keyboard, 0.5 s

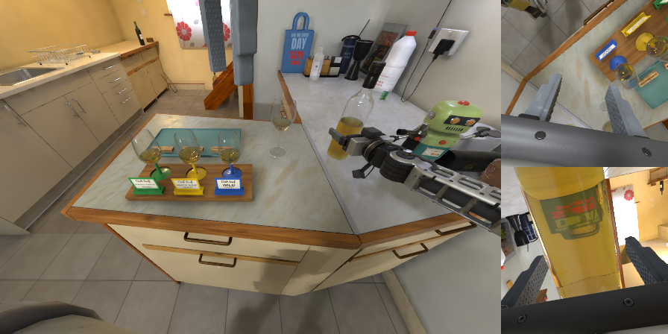R 325 300 491, -12 14 98, -99 0 -13, 95. L -25 51 227, 0 100 0, -55 0 84, 55. Base. Head 12 44. Camera 406, 0 69 72, 100 0 0

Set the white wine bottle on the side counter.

R> d9 r11 s81 z8
